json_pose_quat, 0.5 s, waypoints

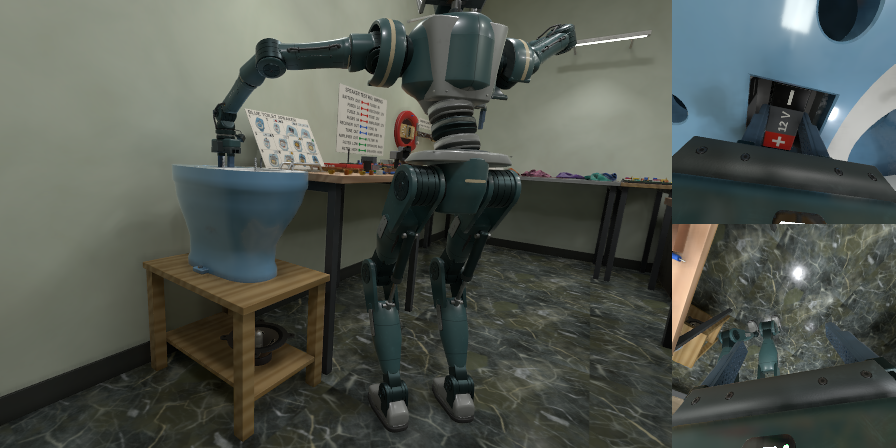R 348 -296 1025, 0 0 -100, 0 -100 0, 110. L 322 679 785, 0 0 -100, -77 -64 0, 40. Base. Camera -968 574 846, 96 -23 -18, -23 -97 5
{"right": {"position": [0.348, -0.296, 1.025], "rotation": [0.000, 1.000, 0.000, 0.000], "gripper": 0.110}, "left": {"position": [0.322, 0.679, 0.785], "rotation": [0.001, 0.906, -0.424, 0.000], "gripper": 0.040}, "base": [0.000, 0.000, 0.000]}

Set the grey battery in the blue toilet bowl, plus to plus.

{"left": {"position": [0.321, 0.678, 0.790], "rotation": [0.004, 0.906, -0.423, 0.005], "gripper": 0.055}}
